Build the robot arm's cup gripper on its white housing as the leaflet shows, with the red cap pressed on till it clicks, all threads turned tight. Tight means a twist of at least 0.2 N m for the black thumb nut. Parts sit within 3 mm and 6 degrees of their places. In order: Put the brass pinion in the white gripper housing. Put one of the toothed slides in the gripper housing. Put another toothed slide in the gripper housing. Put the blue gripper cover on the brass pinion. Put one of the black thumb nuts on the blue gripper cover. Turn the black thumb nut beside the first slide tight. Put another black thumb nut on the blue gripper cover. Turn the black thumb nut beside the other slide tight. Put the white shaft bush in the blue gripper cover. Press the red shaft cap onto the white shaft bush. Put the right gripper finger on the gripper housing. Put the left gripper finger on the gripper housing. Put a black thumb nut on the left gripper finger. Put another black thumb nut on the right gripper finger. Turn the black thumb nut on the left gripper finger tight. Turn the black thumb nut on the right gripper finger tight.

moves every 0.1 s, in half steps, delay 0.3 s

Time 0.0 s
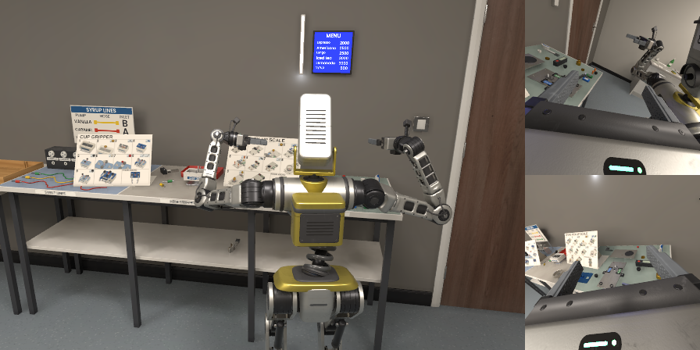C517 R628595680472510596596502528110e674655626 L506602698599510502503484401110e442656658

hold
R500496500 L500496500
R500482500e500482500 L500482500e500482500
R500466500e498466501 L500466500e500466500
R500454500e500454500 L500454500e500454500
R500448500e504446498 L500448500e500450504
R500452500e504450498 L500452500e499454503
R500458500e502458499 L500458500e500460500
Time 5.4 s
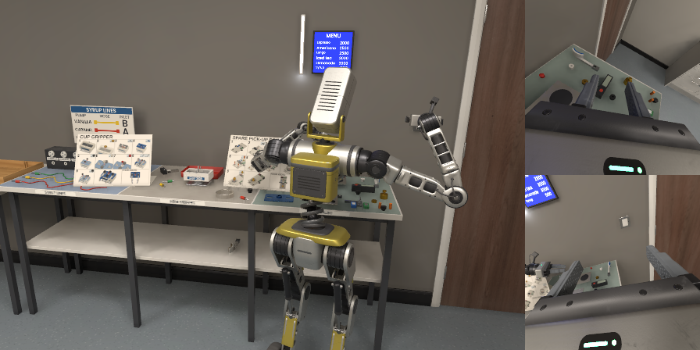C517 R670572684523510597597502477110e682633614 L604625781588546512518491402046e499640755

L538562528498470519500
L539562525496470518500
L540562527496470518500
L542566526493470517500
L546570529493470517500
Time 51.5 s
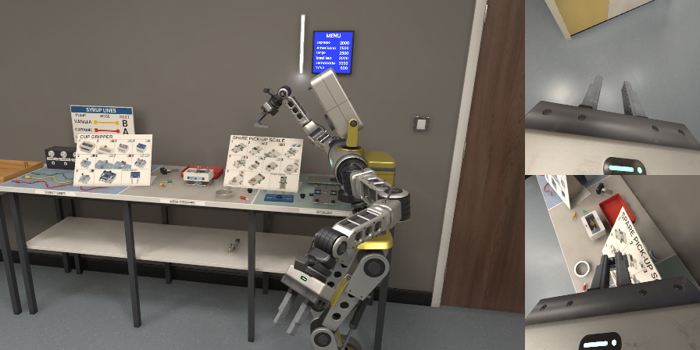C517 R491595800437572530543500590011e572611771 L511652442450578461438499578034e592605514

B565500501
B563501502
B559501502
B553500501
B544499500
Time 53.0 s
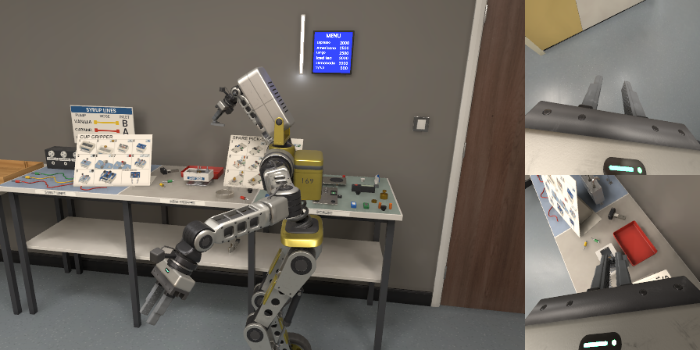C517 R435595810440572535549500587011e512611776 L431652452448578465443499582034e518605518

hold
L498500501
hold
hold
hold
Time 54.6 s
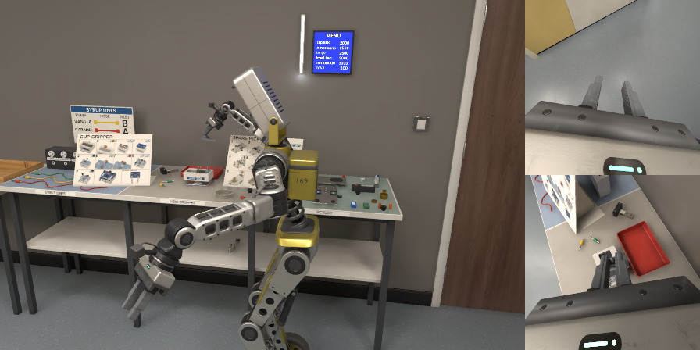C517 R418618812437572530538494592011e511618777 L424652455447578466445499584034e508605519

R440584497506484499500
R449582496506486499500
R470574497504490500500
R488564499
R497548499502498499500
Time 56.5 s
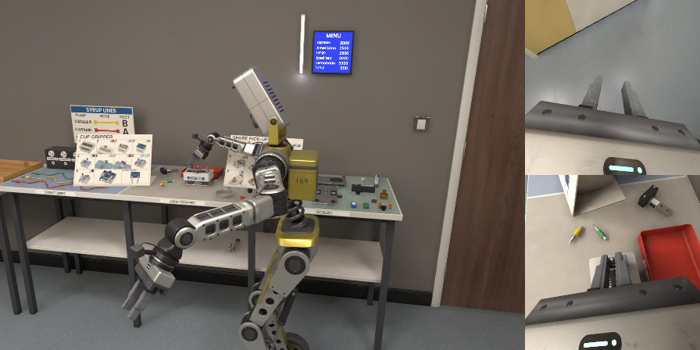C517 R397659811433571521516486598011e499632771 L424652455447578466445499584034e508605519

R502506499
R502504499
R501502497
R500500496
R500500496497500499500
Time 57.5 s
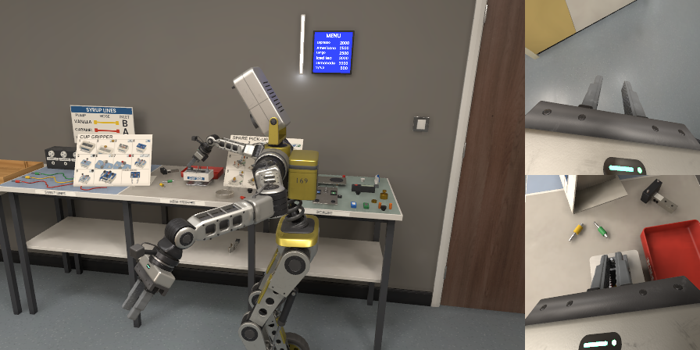C517 R397662810433572520516488598011e499633771 L424652455447578466445499584034e508605519

R498504501489500501500
R500504500
hold
hold
hold
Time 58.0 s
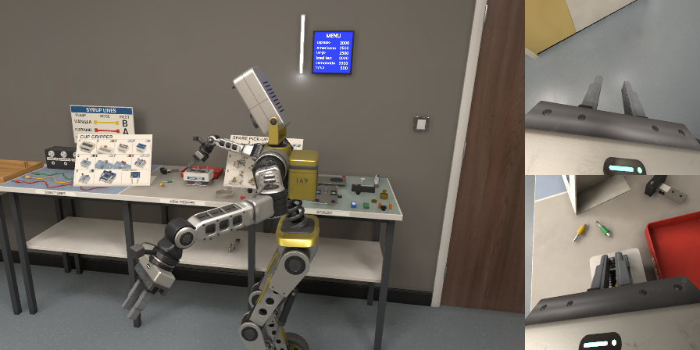C517 R397663811432572512516500599011e497633770 L424652455447578466445499584034e508605519

hold
R500502500
R500504500
R500504500
R502504499
R502504499
R500502500
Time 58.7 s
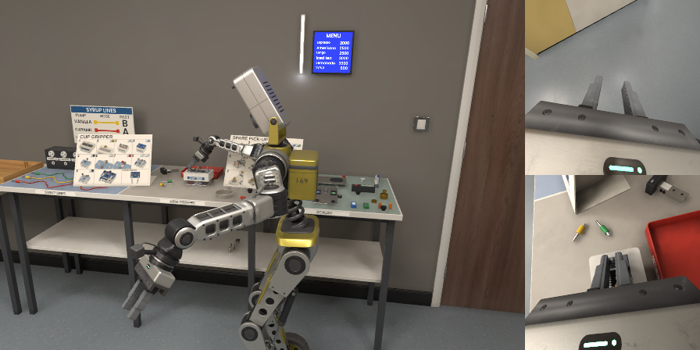C517 R397664811432572511516500599011e497633770 L424652455447578466445499584034e508605519

R497500499
hold
R497500499
hold
hold
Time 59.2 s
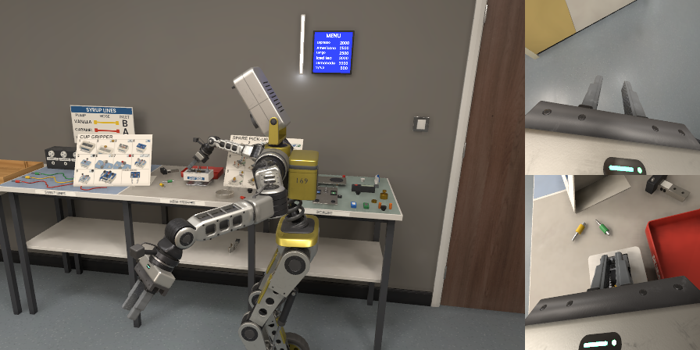C517 R397665811432572512516500599011e497633769 L424652455447578466445499584034e508605519

R497502499501500502513
hold
hold
R501500502
hold
hold
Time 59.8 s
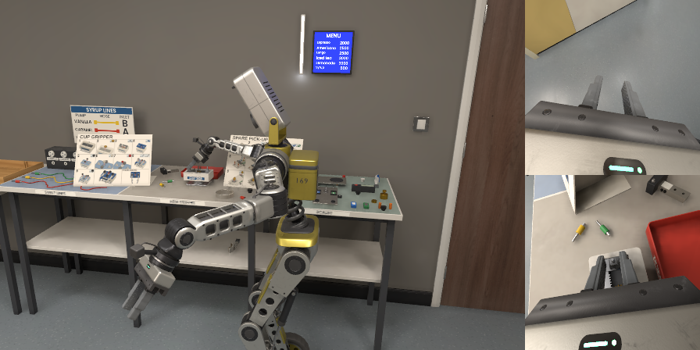C517 R396665810431572512516500599024e497634769 L424652455447578466445499584034e508605519

hold
R500476500
R501450502
R507426501500504500500
R513414503499510498500
R521404505499518498500
R525402505500520500500
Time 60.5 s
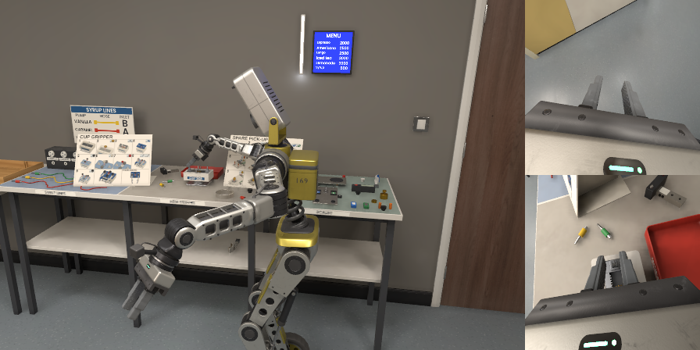C517 R396660811431572512516500599024e496632770 L424652455447578466445499584034e508605519

R528400506500522500500
R530400507500524500500
R530402505500522500500
R530404505500520500500
R525410505500516500500
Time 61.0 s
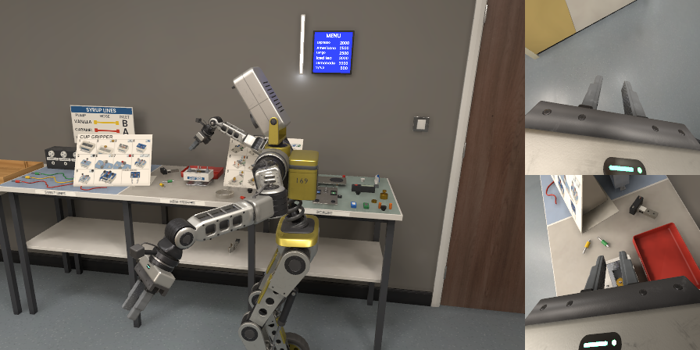C517 R402634812434572522532500595024e499623773 L424652455447578466445499584034e508605519

R521424503500512500500
R513458503
R503486501500502500500
hold
hold
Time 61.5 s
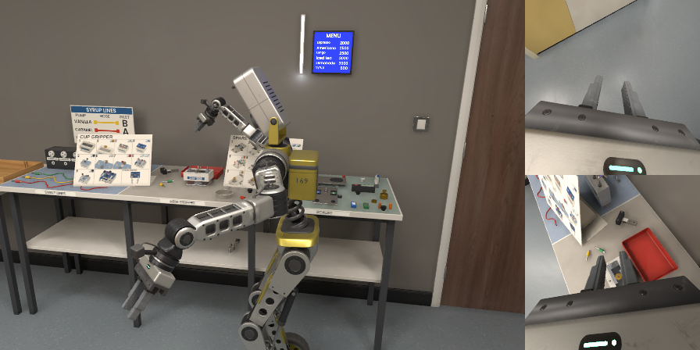C517 R409610813439572533547500588024e496614773 L424652455447578466445499584034e508605519

hold
hold
R500502500
hold
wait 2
B500500499
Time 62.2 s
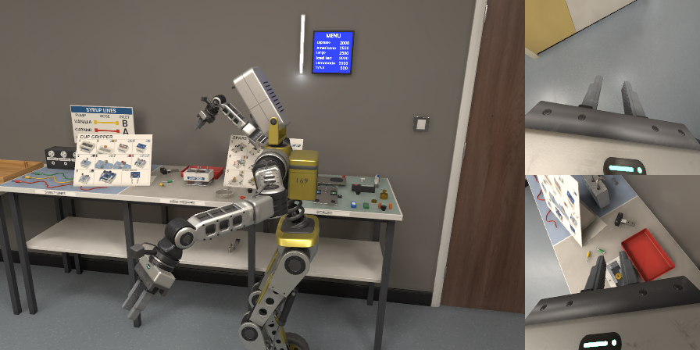C517 R409608813439572533548500588024e495613773 L424652455447578466445499584034e508605519

B501500494
B502500487
B502500479
R501502502 L498500501 B503500472
L498500501 B504500465
R501500502 B505500459
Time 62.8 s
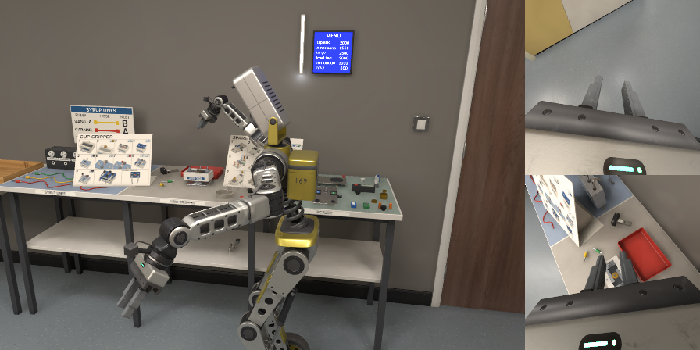C517 R413608816440572535550500586024e497613774 L418652457446578468448499585034e506605520

L498500501 B506500453
B507499448
R501500502 L499500503 B507499442
B508500437
R503500501 B509500432
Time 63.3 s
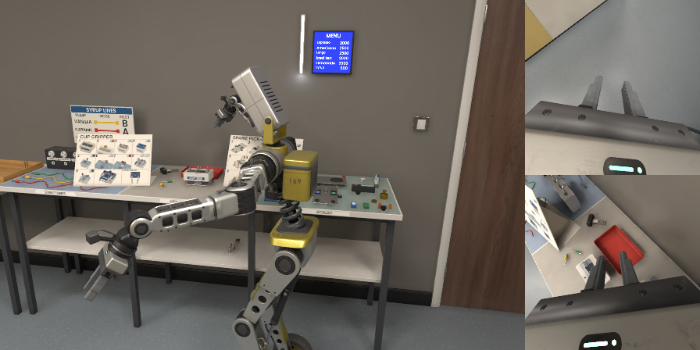C517 R438608832446572544563500578024e513613777 L388652476442578476461499592034e486606524

B509499428
L498500501 B509499425
B509499422
B510499419
R500500500 B511499417
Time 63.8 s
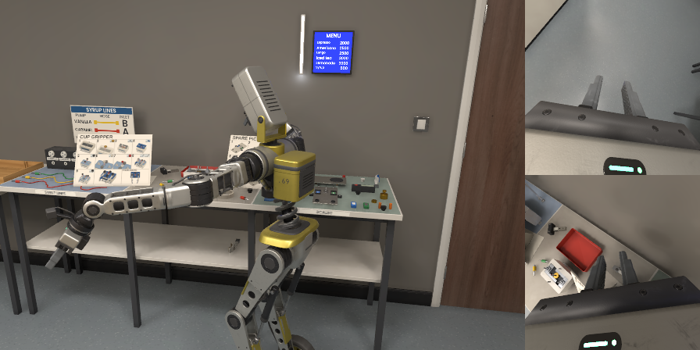C517 R483608850459572556580500560024e541613777 L346652518438578491485499599034e453605539

L499498503 B511500416
B510500415
B510499415
R502500499 L502500499 B510499416
B510499418
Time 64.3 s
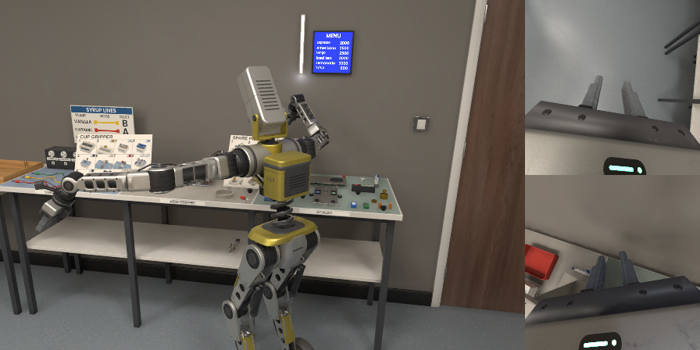C517 R542608855478572566595500532024e574613768 L309652581438578511516499599034e418606568

B510499419
B510499421
B510500424
B509500428
L499500498 B508499432
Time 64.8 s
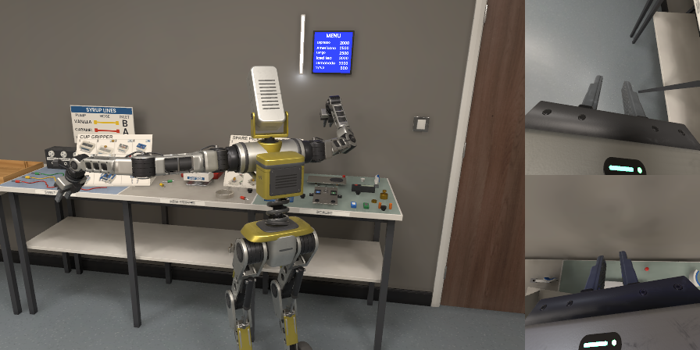C517 R600608841499572569600500502024e605613749 L295652653445578529546499589034e394605606

R498500501 B508499436
B508500441
L499500498 B507500447
B506500453
B505500459
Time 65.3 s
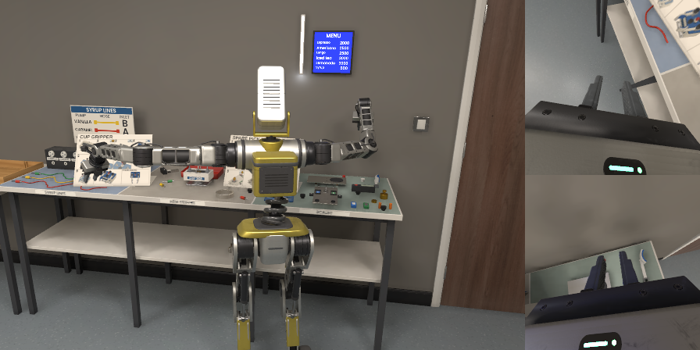C517 R644608817517572567597500476024e624613726 L300652713454578542567499574034e383605644

R500500500 B504500465
B503500471
R498500501 L499500498 B503500478
R498500501 B502500486
R497500504 L498500496 B501500493
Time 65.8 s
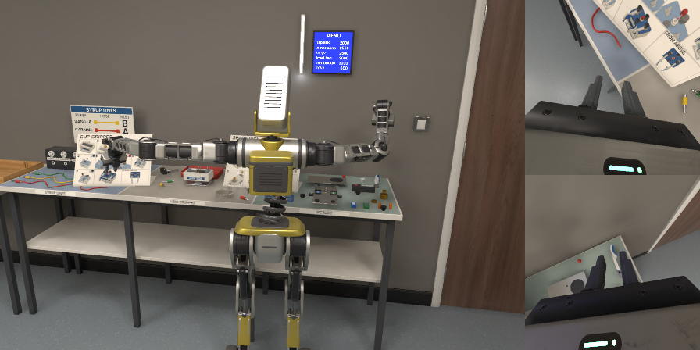C517 R666608797527572564592500461024e633613709 L310652749461578549578499563034e382605669

hold
hold
hold
hold
R500500500 L536502500500508500513
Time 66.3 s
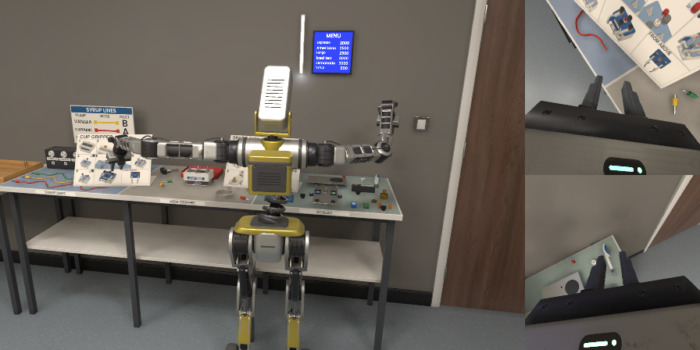C517 R670608792530572563590500457024e635613704 L313652757463578551580499560034e383605676

L573506499500516500500
L599508497500522500500
L609508499500526500500
L614510501500530500500e512496449
L616510500499534498500
L615510498499536498500
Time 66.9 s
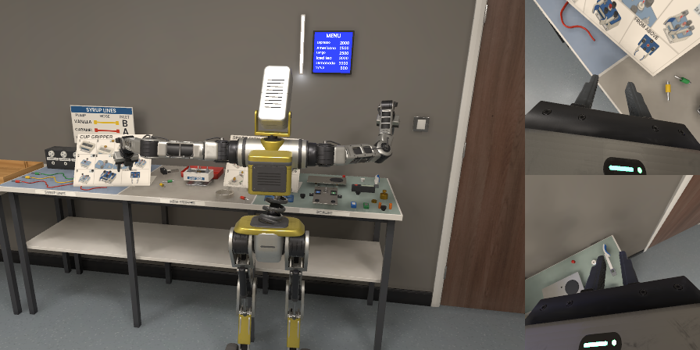C517 R670608792530572563590500457024e635613704 L326653757468578554586500551047e384603667

L615510498499538498500
L616508500500542500500
L618508499500544500500e509508478
L617510497499546498500e506512481
L617510497499546498500e503514492
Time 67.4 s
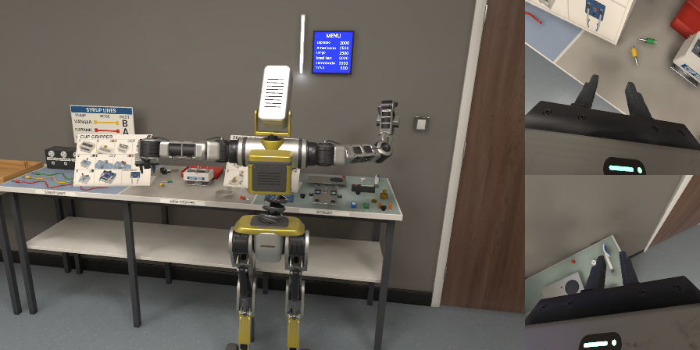C517 R670608792530572563590500457024e635613704 L357655757486578561597500523047e388601656

L617508497499548498500e500510496
L616508495502548499500e498514501
L616508495502548499500e496510509
L616510495499550498500e490510521
L615510494497550499500e487512527
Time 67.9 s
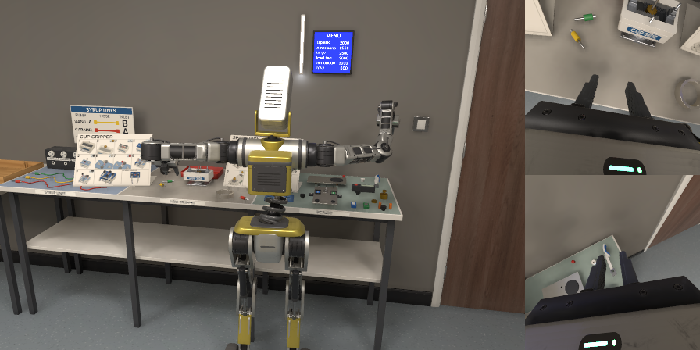C517 R670608792530572563590500457024e635613704 L388658757512578561598500481047e389603652

L614508492500550500500e486510534
L614508490500550500500e485508546
L614508492500550500500e483508560
L614510492499550498500e482510567
L612508491499548498500
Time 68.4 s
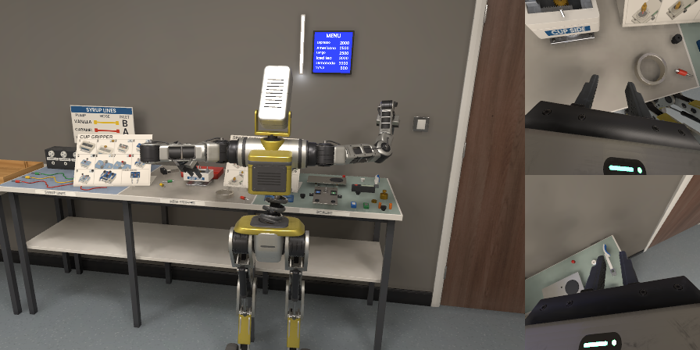C517 R670608792530572563590500457024e635613704 L419660755538578550580500439047e387606658

L611508489500548500500
L611508489502546499500
L611510489500546500500
L609508490500544500500
L607508491499542498500
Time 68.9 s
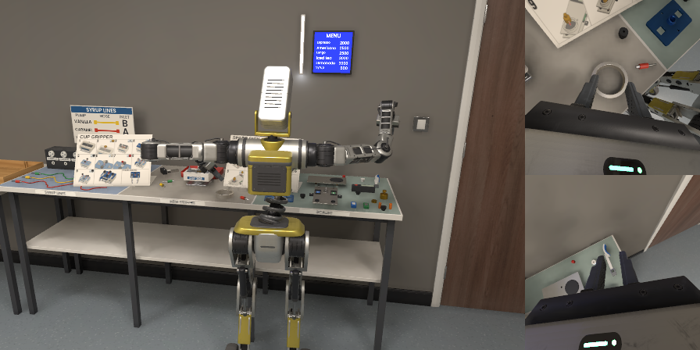C517 R670608792530572563590500457024e635613704 L450663754556578528544500410047e382608678

L607508491499540498500e537514622
L607508491500538500500
L607508491502536499500
L607508491502534499500
L606508492500532500500
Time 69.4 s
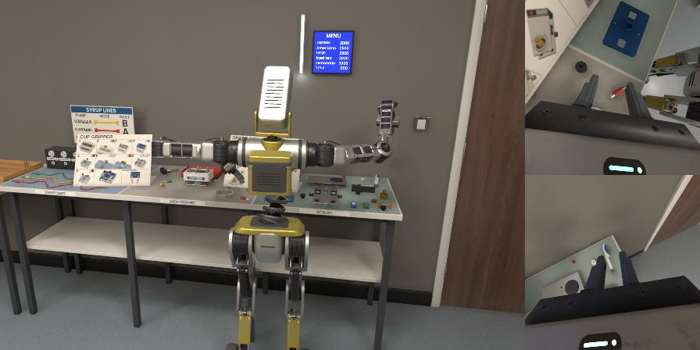C517 R670608792530572563590500457024e635613704 L480665751563578502505499400047e387613709

L604510493500528500500
L597514494500524500500e590512576
L572526495502518499500
L541536497501510497500
L517528498499504498500
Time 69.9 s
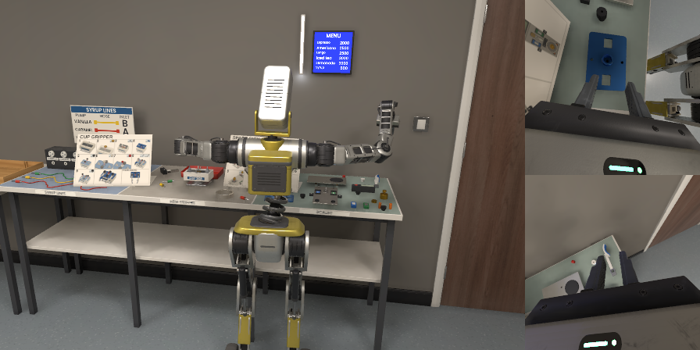C517 R670608792530572563590500457024e635613704 L509668750560578483473500404047e407617738

L504510500
hold
hold
hold
hold
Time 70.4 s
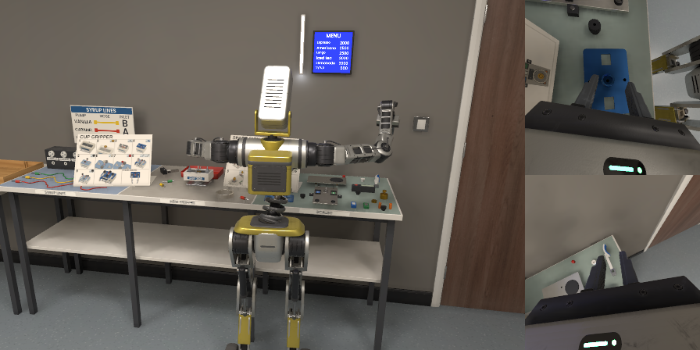C517 R670608792530572563590500457024e635613704 L520674749559578477464500407047e418621746

hold
L499500503
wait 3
L513510498
L523522497
L525528496
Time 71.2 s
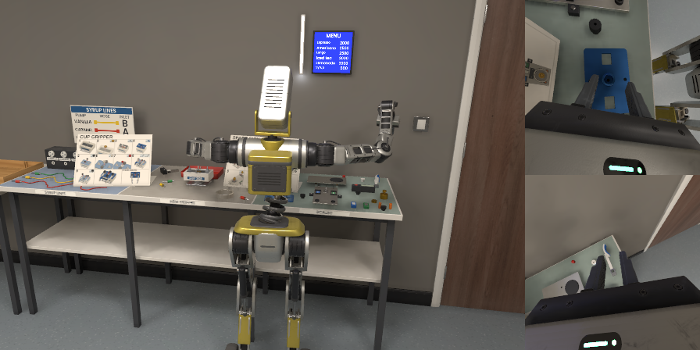C517 R670608792530572563590500457024e635613704 L519674749559578477465500406047e417621746

L521528496502502499500
L512528496
L504524500
L500518500
L499514498
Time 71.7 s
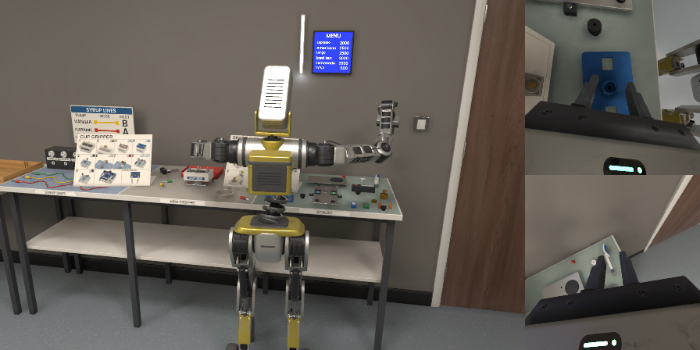C517 R670608792530572563590500457024e635613704 L525680749559578477464500407047e422624748

L500508500
hold
hold
L498500501500500500460
L498500501500500500460
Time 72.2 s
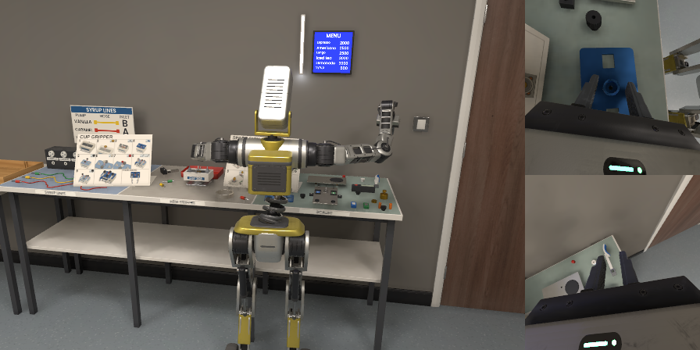C517 R670608792530572563590500457024e635613704 L525684749559578477464500407047e423627748

L500500500500500500470
hold
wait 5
L500474500
L496446502500496500500
L485422514500478500500
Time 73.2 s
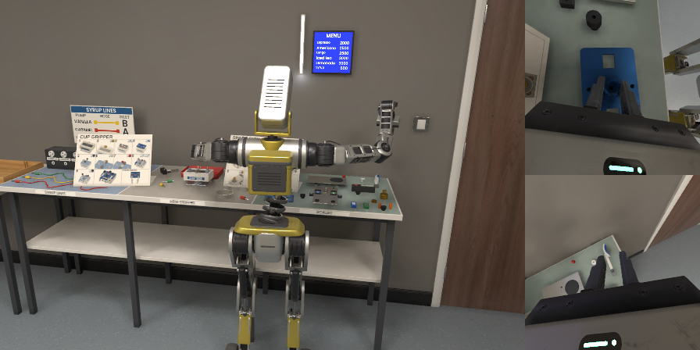C517 R670608792530572563590500457024e635613704 L525684749559577477464500407027e423627748

L466412526500460500500e453442481
L448412539500444500500e434438466
L438418547500434500500e431444456
L433422549500426500500
L429424551500420500500
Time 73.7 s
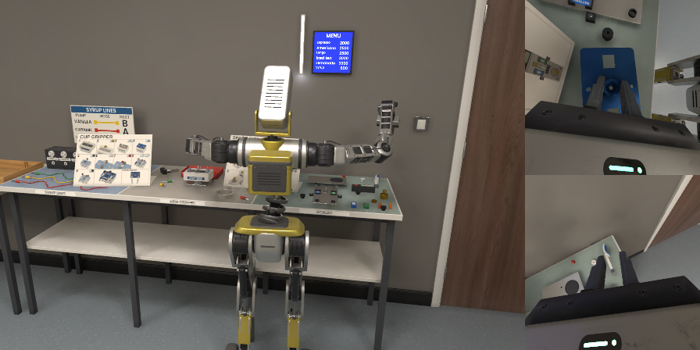C517 R670608792530572563590500457024e635613704 L519666752562578490484501401027e417618746

L426426553499414498500
L424428554499410498500
L419434556498406501500
L413440555498404501500e499460494
L407452556500404500500
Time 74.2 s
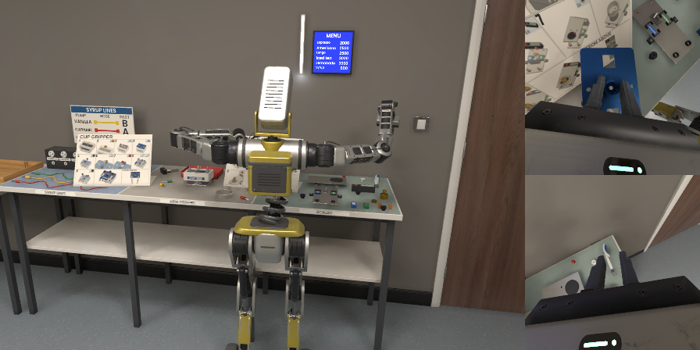C517 R670608792530572563590500457024e635613704 L500646766553577535554500416027e401606733

L401462556501404502500
L396478556501406502500
L393492554501406502500
L391510550498406501500e517494516
L395524548498410501500e518500518
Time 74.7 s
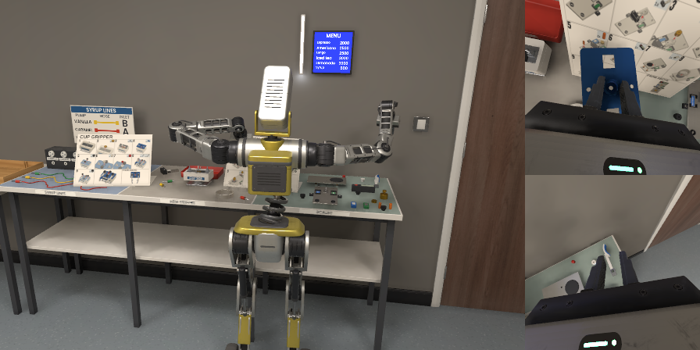C517 R670608792530572563590500457024e635613704 L475632780507578563599500489027e400597731

L398536547499416503500e516510519
L401544543499422503500e513518518
L406546540498430501500e513520516
L413548537498440501500e508520512
L434550529498456501500
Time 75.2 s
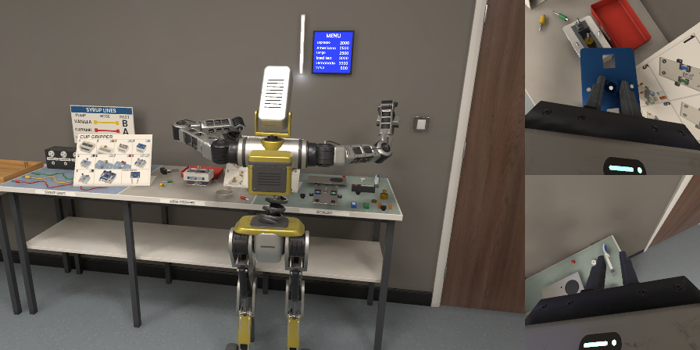C517 R670608792530572563590500457024e635613704 L447637793459578548576500565027e404597735

L458548519499472503500
L479530508501488502500
L494512501
hold
hold
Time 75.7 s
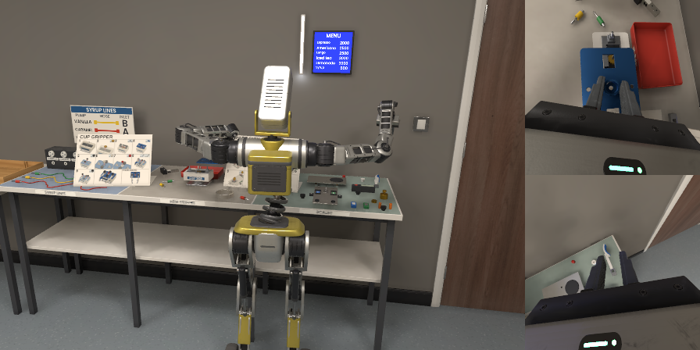C517 R670608792530572563590500457024e635613704 L429649800442577526542501591027e406603738

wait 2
L471500514
L443500529
L428502534
L431504532500500500500
L446508527
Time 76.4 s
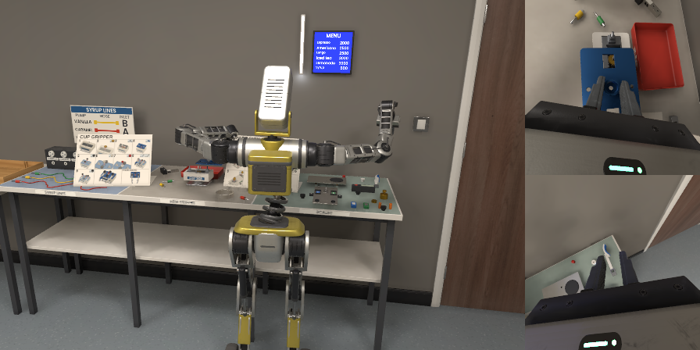C517 R671608792530572563590500457024e635613704 L426650801442577526542501591027e405603737

L461514520
L479520511
L491520504
L498512501
hold
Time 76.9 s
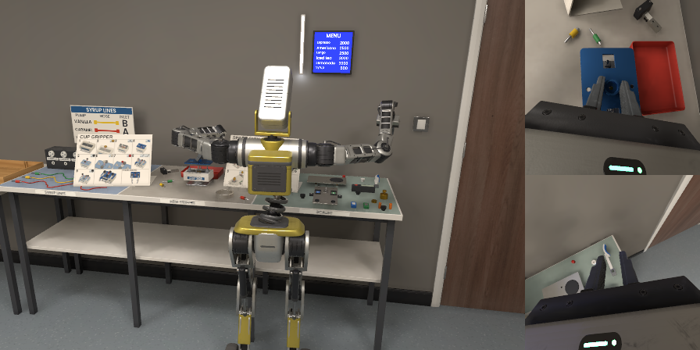C517 R670608792530572563590500457024e635613704 L410652809443578526542501591027e402605734

L502500499
hold
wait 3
L500502500
L500504500
L500504500
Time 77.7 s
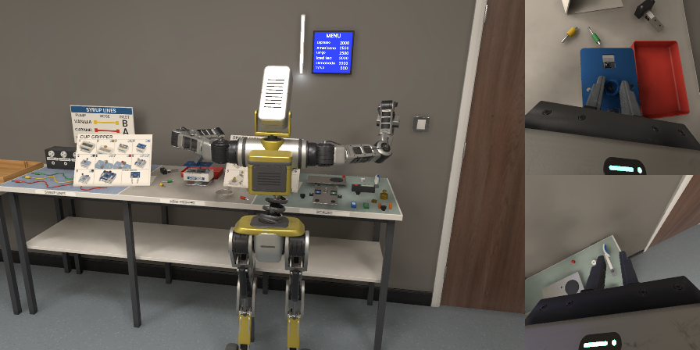C517 R670608792530572563590500457024e635613704 L409656809443578526542501591027e402606734

L502504499
L502506499
L500508500
L500508500
hold
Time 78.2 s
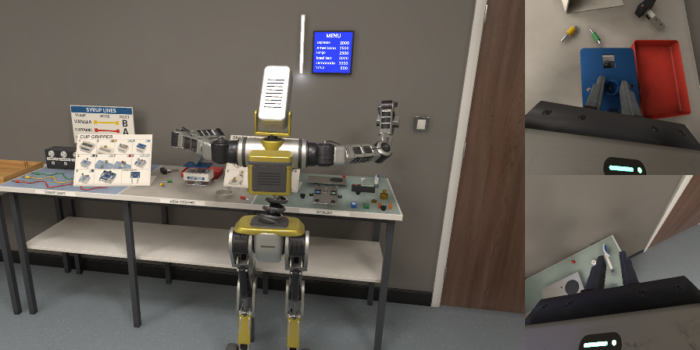C517 R670608792530572563590500457024e635613704 L409657809443578526542501591027e402607734

hold
hold
L500502500
L500504500
L500504500
L500502500
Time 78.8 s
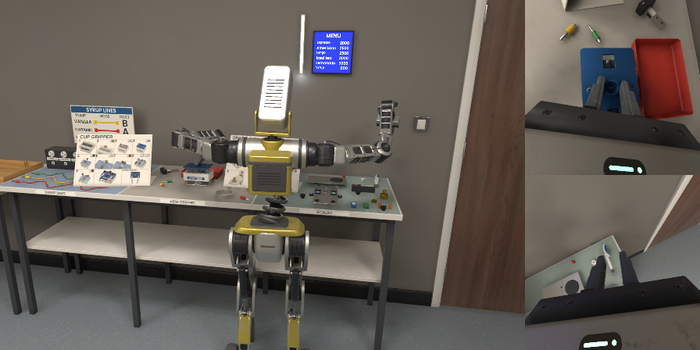C517 R670608792530572563590500457024e635613704 L409658809443578526542501591027e402607734

L500504500
L502506499
L501508497
L500506500
L500504500
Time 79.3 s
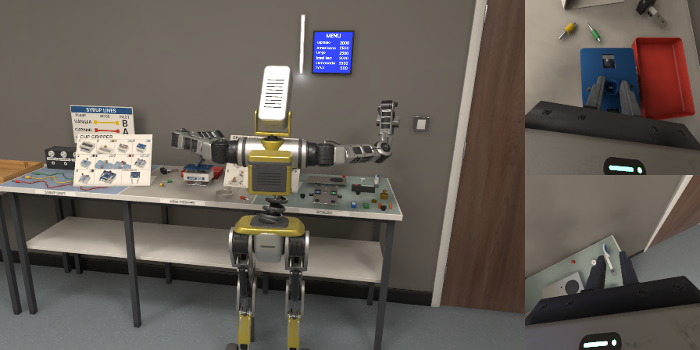C517 R670608792530572563590500457024e635613704 L409660809443578526542501591027e402608734

hold
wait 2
L500502500
L500504500
L501506502
L501506502
